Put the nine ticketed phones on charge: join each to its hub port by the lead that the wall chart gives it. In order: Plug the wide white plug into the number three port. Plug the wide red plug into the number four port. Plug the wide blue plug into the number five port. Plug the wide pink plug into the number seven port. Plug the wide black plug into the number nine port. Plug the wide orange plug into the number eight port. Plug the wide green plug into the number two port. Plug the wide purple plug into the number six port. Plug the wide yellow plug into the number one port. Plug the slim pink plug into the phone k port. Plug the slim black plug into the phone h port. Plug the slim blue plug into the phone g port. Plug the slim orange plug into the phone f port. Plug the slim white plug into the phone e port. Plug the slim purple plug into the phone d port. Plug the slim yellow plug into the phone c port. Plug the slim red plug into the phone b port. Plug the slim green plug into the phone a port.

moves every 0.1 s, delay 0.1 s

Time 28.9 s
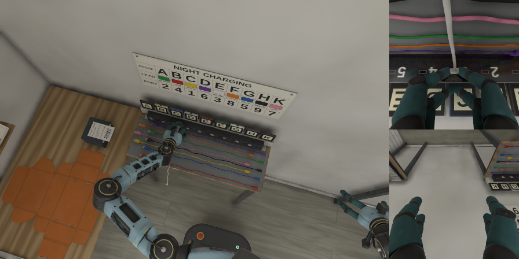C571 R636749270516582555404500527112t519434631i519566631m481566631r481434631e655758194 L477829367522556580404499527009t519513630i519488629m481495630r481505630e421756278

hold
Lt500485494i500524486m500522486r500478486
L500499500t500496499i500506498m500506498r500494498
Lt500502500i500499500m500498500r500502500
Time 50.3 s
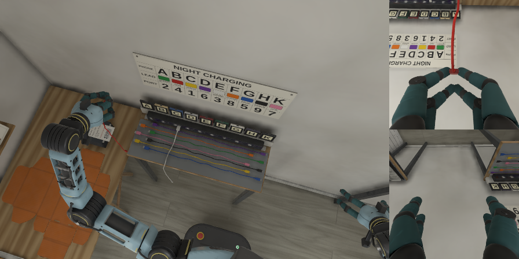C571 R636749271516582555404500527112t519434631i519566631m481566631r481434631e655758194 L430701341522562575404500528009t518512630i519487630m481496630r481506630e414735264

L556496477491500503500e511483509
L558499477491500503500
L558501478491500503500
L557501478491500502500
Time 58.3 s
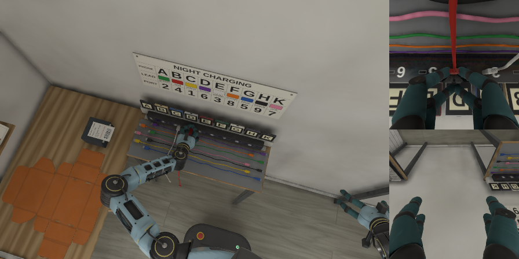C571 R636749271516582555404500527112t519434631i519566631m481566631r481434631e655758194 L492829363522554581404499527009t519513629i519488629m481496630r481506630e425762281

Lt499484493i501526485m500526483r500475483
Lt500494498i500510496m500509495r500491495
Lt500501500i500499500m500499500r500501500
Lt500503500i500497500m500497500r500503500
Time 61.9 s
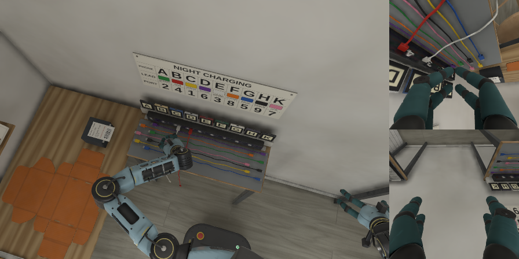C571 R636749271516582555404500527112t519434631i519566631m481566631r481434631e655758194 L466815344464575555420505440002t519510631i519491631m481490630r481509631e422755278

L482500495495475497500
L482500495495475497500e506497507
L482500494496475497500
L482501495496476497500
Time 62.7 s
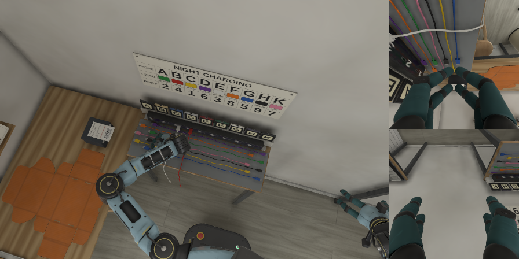C571 R636749271515582555404500527112t519434631i519566631m481566631r481434631e655758194 L454817341448583522462501407003t519510631i519491631m481490631r481509631e424755281

L467525506
L474521505
L484512503
L492506501
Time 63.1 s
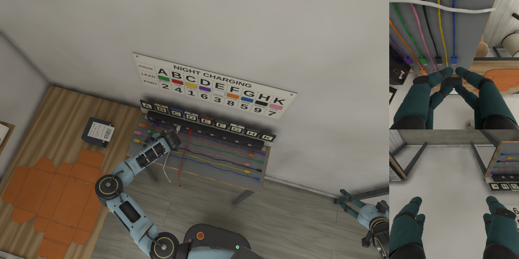C571 R636749271515582555404500527112t519434631i519566631m481566631r481434631e655758194 L444825342447584515472499404003t519510631i519491631m481490631r481509631e423756280

hold
hold
hold
L499503499
L500508499
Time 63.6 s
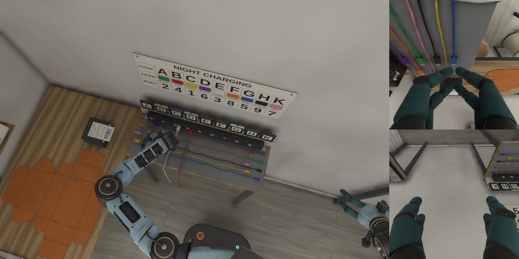C571 R636749271516582555404500527112t519434631i519566631m481566631r481434631e655758194 L441827343447584515472499404003t519510631i519491631m481490631r481509631e423757280

L500515499501500500500
L500521500
L499522499
L499520500501500499500
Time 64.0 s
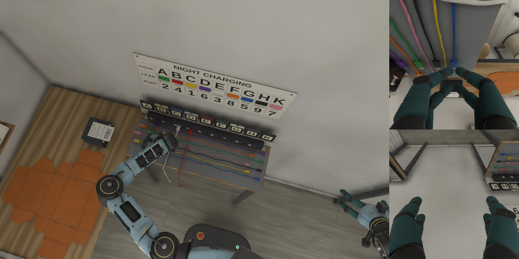C571 R636749271516582555404500527112t519434631i519566631m481566631r481434631e655758194 L441831343447584515472500404003t519510631i519491631m481490631r481509631e424758280

L496515500
L491509500
L483505500500500501500
L476502500
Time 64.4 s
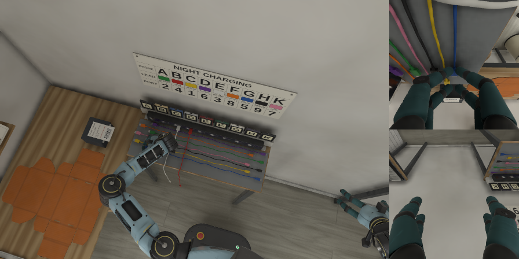C571 R636749271516582555404500527112t519434631i519566631m481566631r481434631e655758194 L440837344448584516472501404003t519510631i519491631m481490631r481509631e424760280

L470500500501500502500
L466499500501500502500
L465499501501500502500e492494492
L464499503
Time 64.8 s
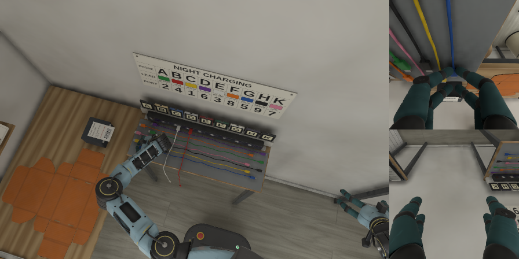C571 R636749271515582555404500527112t519434631i519566631m481566631r481434631e655758194 L432837344446583516472500404003t519510631i519491631m481490631r481509631e422759278

L464499506
L465500507
L469500507i500499500
L475500506
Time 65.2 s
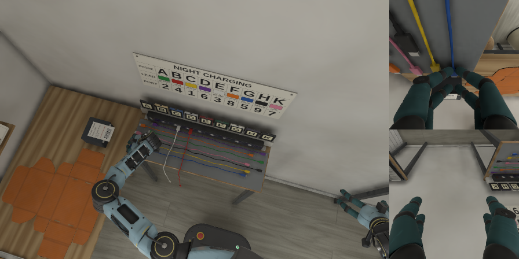C571 R636749271516582555404500527112t519434631i519566631m481566631r481434631e655758194 L420837346445582516473500404003t519510631i519491631m481490631r481509631e420758275

L482500504
L488500502
hold
Lt500506500i500494500m500494500r500507500
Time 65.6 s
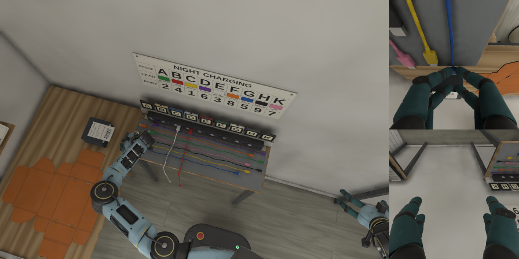C571 R636749271516582555404500527112t519434631i519566631m481566631r481434631e655758194 L414837347445582516472500404003t519510631i519490631m481490631r481509631e419758275

Lt500512500i500488500m500488500r500512500
L500499499
hold
hold
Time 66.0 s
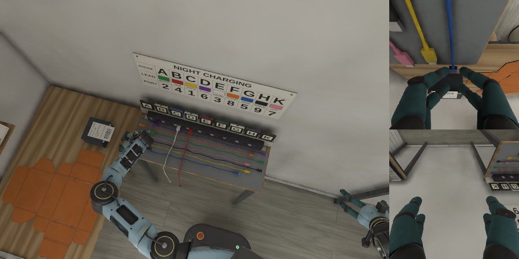C571 R636749271516582555404500527112t519434631i519566631m481566631r481434631e655758194 L413837348445582516472500404021t519519631i519482631m481482631r481518631e419758275

hold
hold
hold
hold
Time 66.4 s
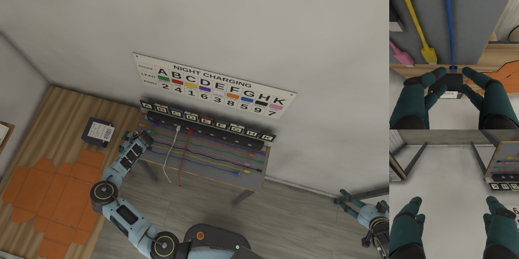C571 R636749271516582555404500527112t519434631i519566631m481566631r481434631e655758194 L413837348445582516472500404027t519522631i519478631m481478631r481521631e419758275

hold
hold
hold
L500500499501500503500
L499502500502499505500
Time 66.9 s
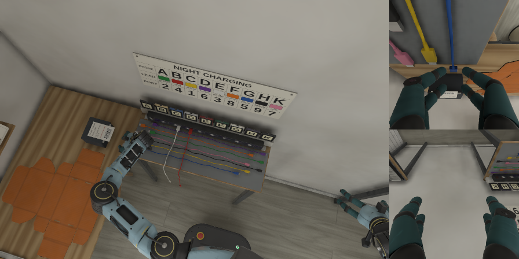C571 R636749271516582555404500527112t519434631i519566631m481566631r481434631e655758194 L413837348445582516472501404027t519522631i519478631m481478631r481521631e419758275

L498504500502499508500
L497505501503498511500
L497505501503498512500
L497505501503499511500
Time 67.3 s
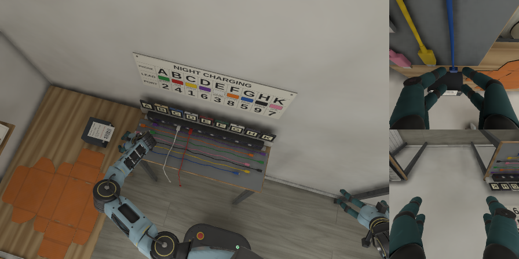C571 R636749271516582555404500527112t519434631i519566631m481566631r481434631e655758194 L412838348439578517474500404027t519522631i519478631m481478631r481521631e420759276

L498503500502499508500
hold
hold
L500500499
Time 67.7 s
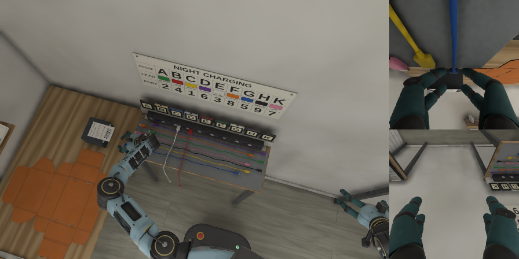C571 R636749271516582555404500527112t519434631i519566631m481566631r481434631e655758194 L411840348431571518475500403027t519522631i519478631m481478631r481521631e423761278

hold
Lt500495500i500504500m500505500r500496500
hold
Li500504500r500496500
Lt500495500i500504500m500505500r500496500
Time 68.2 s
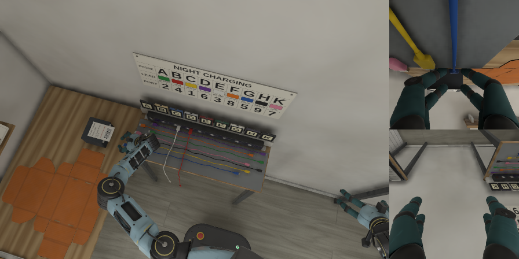C571 R636749271516582555404500527112t519434631i519566631m481566631r481434631e655758194 L411840348431570518475500403022t519518631i519481631m481481631r481519631e423761279

Lt500495500i500504500m500505500r500496500
Lt500495500i500504500r500496500
Lt500495500i500504500m500505500r500496500
Lt499500500i500499500m500505500r500496500
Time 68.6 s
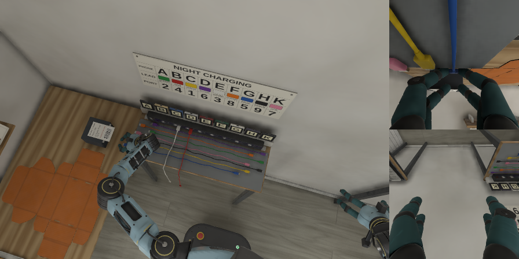C571 R636749271516582555404500527112t519434631i519566631m481566631r481434631e655758194 L411840348431570518475500403014t519514631i519484631m481486631r481515631e423761279

Lr500496500
Lt500501499m500505500r500496500
Lm500505500r500496500
Li500501500m500505500r500496500
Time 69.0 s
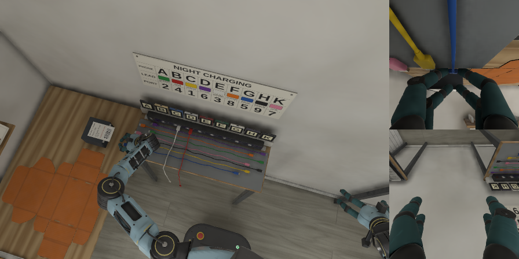C571 R636749271516582555404500527112t519434631i519566631m481566631r481434631e655758194 L411840348431570518475500403015t518514631i519483631m481491631r481511631e423761279

Lr500496500
Lt500492497i500513495m500511494r500489495
Lt500485494i500522490m500520488r500480489
Lt500488495i500518492m500516490r500484491
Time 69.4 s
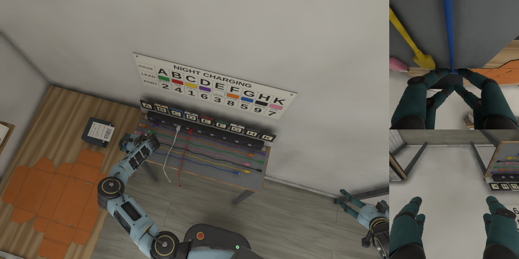C571 R636749271516582555404500527112t519434631i519566631m481566631r481434631e655758194 L411840348431570518475500403014t519514631i519484631m481494631r481507631e423761279

hold
Li500518492m500516491r500484491
Lt500489495m500517491
Lt500488495i500519491m500518490r500483490
Li500520491r500482490
Lt500487495i500521491m500519489
Lt500487494i500521490r500481489
Li500522490m500520488
Lt500486493i500523489m500521487r500480488
Lr500479488
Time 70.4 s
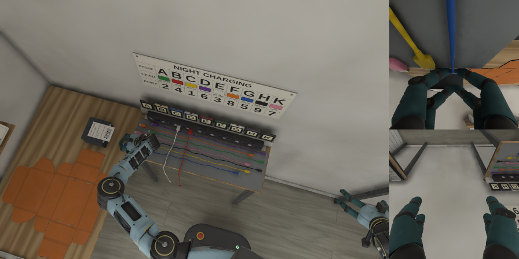C571 R636749271516582555404500527112t519434631i519566631m481566631r481434631e655758194 L411840348431570518475500403010t519512630i519485630m481495630r481506630e423761279

Lt500485493i500524488m500522486r500479487
Li500525488m500523486r500478487
Li500526487r500477486
Lt500484493m500524485
Lt500484492i500527486m500524484r500476485
L500498499t500483492i500528485m500525483r500475484
L499495499m500526483
L499491500t500482491i500529484m500526482r500474483
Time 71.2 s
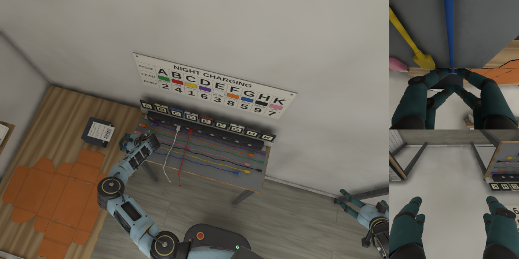C571 R636749271516582555404500527112t519434631i519566631m481566631r481434631e655758194 L411840348431570518475500403010t519511630i519485630m481496630r481506630e423761279

L498483500500501500500i500530484m500527482
L497474500500503500500t500481491i500530483m500527481r500473482
L496463500500506501500t500481490i500531482m500528480r500472481
L495454500501510501500t500480490
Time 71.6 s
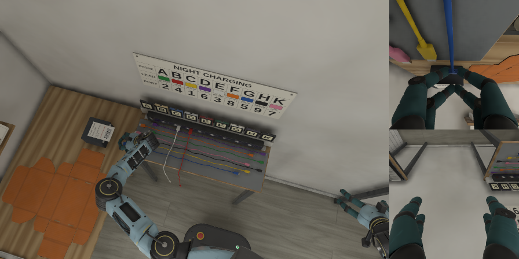C571 R636749271516582555404500527112t519434631i519566631m481566631r481434631e655758194 L411835349432570519474500403010t519511630i519486630m481496630r481506630e421759277

L494447501501514501500t500478488i500534479m500531477r500469477
L494443501501518501500
L494441501500521501500
L494441501500523501500
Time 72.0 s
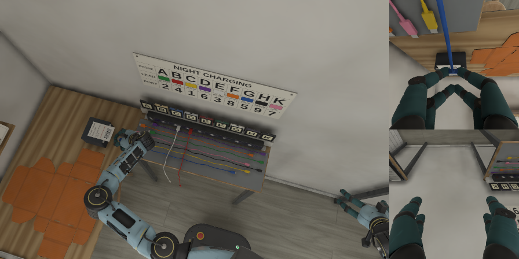C571 R636749271516582555404500527112t519434631i519566631m481566631r481434631e655758194 L409820349434570528461501408009t519511630i519486630m481496630r481506630e415754269

L494440501501524501500
L495440501501525501500
L496439501501525502500
L497439501501525502500e489497467
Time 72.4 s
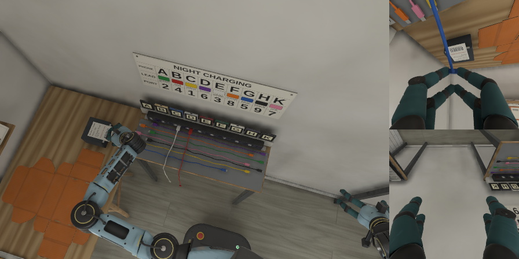C571 R636749271516582555404500527112t519434631i519566631m481566631r481434631e655758194 L408801350444570544439501421009t519511630i519486630m481496630r481506630e409750257

L499438501502525501500e492499471
L500437502502524501500e494501476
L501435502503524501500e496501482
L503434503504524501500e498501487
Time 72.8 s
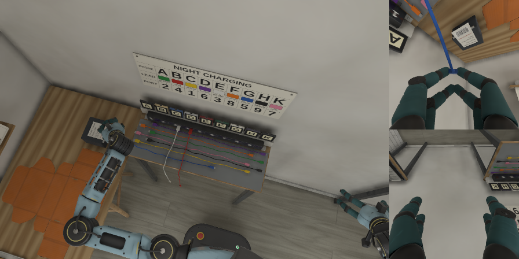C571 R636749271516582555404500527112t519434631i519566631m481566631r481434631e655758194 L408782351457568559420501441009t519511630i519486630m481496630r481506630e406749247

L504433503504524501500e499501493
L506432503504525501500
L508432503505525501500
L509432503505525501500
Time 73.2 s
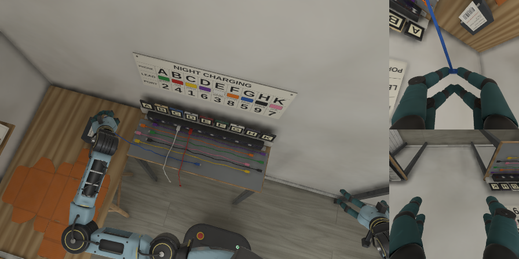C571 R636749271516582555404500527112t519434631i519566631m481566631r481434631e655758194 L409764353471566569408502461009t519511630i519486630m481496630r481506630e405749244

L510431502505524501500
L512431502505524501500
L515432501504524501500
L517432500504524501500
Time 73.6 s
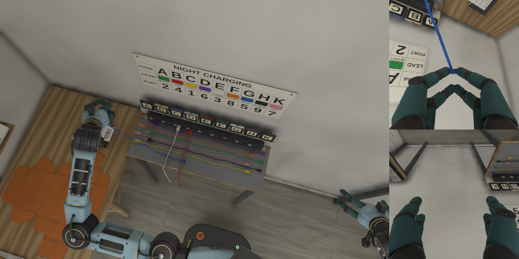C571 R636749271516582555404500527112t519434631i519566631m481566631r481434631e655758194 L413739354493562578401502490009t519511630i519486630m481496630r481506630e406748249

L521433497504523501500
L524435493503521501500
L528439487501517501500
L531445482499513501500e518474526
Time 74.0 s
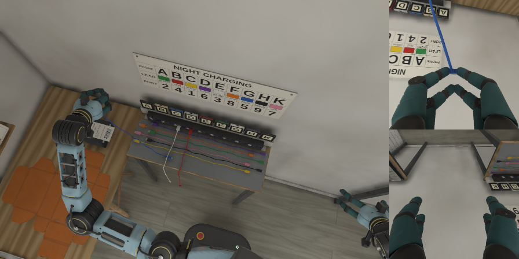C571 R636749271516582555404500527112t519434631i519566631m481566631r481434631e655758194 L419718354513560579401501516009t519511630i519486630m481496630r481506630e410742260

L535454477497508501500
L539464473496504502500
L544475472495502502500
L549485473494501502500
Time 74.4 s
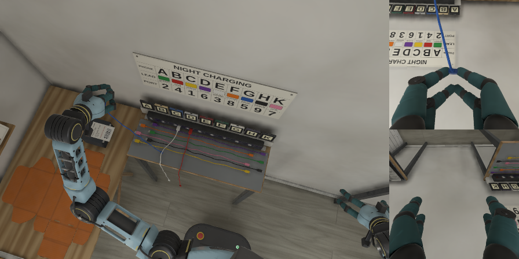C571 R636749271516582555404500527112t519434631i519566631m481566631r481434631e655758194 L430703348522562576404501527009t519511630i519486630m481496630r481506630e416734268

L554493475493500502500
L559497476493500502500
L562500475492500502500
L564501475492500502500e516485513
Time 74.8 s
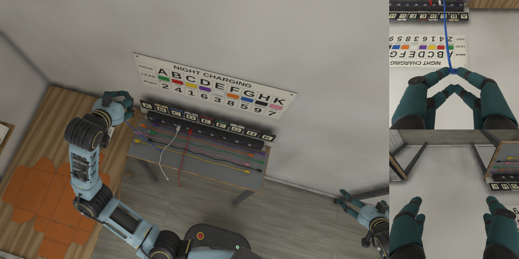C571 R636749271516582555404500527112t519434631i519566631m481566631r481434631e655758194 L446699340520567572404500528009t519511630i519486630m481496630r481506630e419730271

L563501475492500502500e517481511
L562501475493500501500e516477507
L559501476493500501500e516475503
L555503477493500501500e516474501
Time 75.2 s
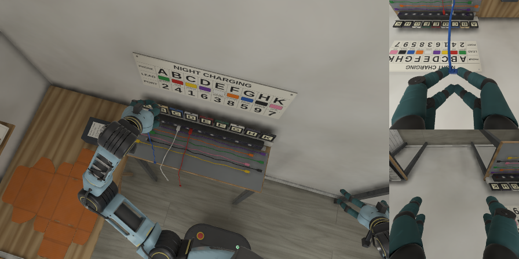C571 R636749271516582555404500527112t519434631i519566631m481566631r481434631e655758194 L466699333519573566404500528009t519511630i519486630m481496630r481506630e424725275

L549508480493500502500e514476498
L544515483492500502500e511482499
L539527486493500501500
L534539489493500501500
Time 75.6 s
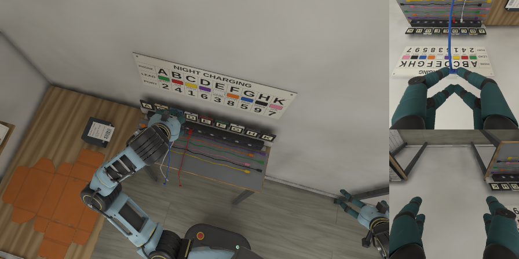C571 R636749271516582555404500527112t519434631i519566631m481566631r481434631e655758194 L481700327517577561404499527009t519511630i519486630m481496630r481506630e429717275

L528552492493500501500
L522562495493500501500
L517568498493501501500
L512571499493501501500e487524501
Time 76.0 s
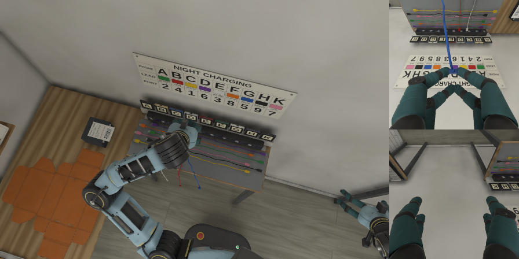C571 R636749271515582555404500527112t519434631i519566631m481566631r481434631e655758194 L492713323515582556404499527009t519511630i519486630m481496630r481506630e429720276

L508572501e486525498
L505572502496500500500e485525496
L503571503497500500500t500479489i500535478e486528497
L503571504
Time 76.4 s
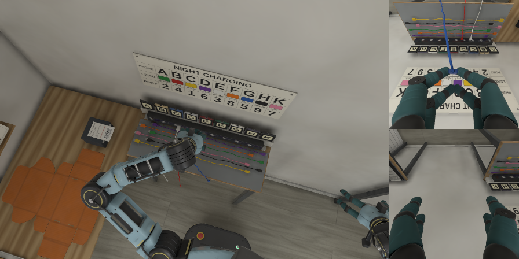C571 R636749271515582555404500527112t519434631i519566631m481566631r481434631e655758194 L496738324514585551404500527009t519511630i519486630m481496630r481506630e424728276

L502571505
L502571506500501499500
L501570506501501499500
L501570506502500499500
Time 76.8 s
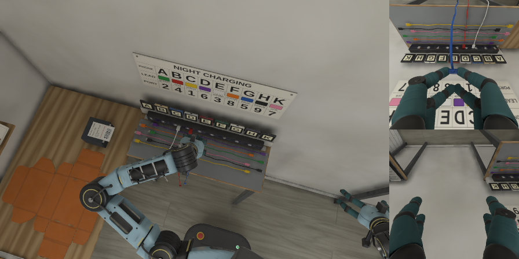C571 R636749271515582555404500527112t519434631i519566631m481566631r481434631e655758194 L497761326514586549404500527009t519511630i519486630m481496630r481506630e420736275

L501570506
L502570506502500500500
L502569508503501499500
L503568509504501499500e503515504
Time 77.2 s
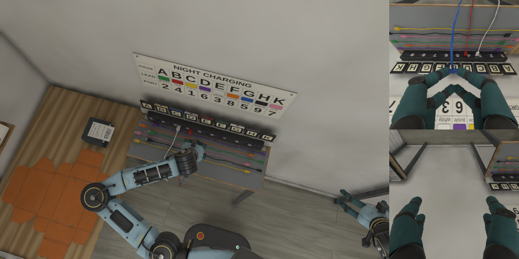C571 R636749271515582555404500527112t519434631i519566631m481566631r481434631e655758194 L498781328514585551404500527009t519511630i519486630m481496630r481506630e419743274

L503565512506500498500
L504562516509500497500
L505557522514500496500
L506554527518500495500
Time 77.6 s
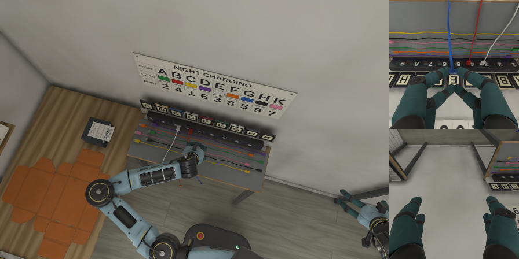C571 R636749271516582555404500527112t519434631i519566631m481566631r481434631e655758194 L499805333516582555404500527009t519511630i519486630m481496630r481506630e420749276

L508550530520500494500
L509546530521501494500
L508540527520501494500
L507533523518501495500
